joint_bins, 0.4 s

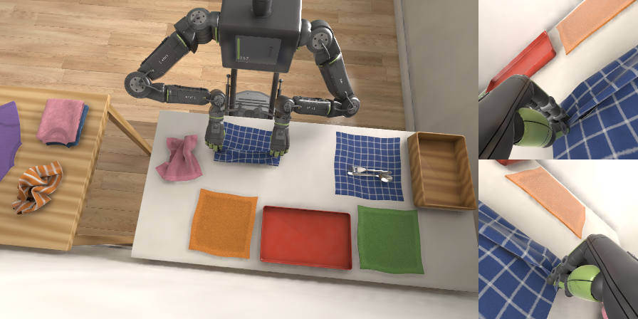R joints 80 42 -114 136 14 -87 107, 401 -124 24, 21 0 -98, 98 1 21, 0, tips 12 53 122, 21 50 125, 3 54 127, -12 47 122, -28 49 109. L joints 32 38 -62 135 0 -94 68, 403 114 27, 22 1 -98, -98 0 -22, 0, tips 16 -40 125, 22 -50 126, 5 -48 126, -12 -47 122, -28 -49 109. Torso joints 371. Base. Camera 784 3 1125, -29 -3 -96, -10 99 0

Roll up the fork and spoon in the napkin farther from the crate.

126 127 128 128 129 128 128 0 128 128 128 128 128 128 128 128 128 128 128 128 128 128 128 126 128 127 127 128 129 129 2 128 128 128 128 128 128 128 128 128 128 128 128 128 128 128 128 128 128 128
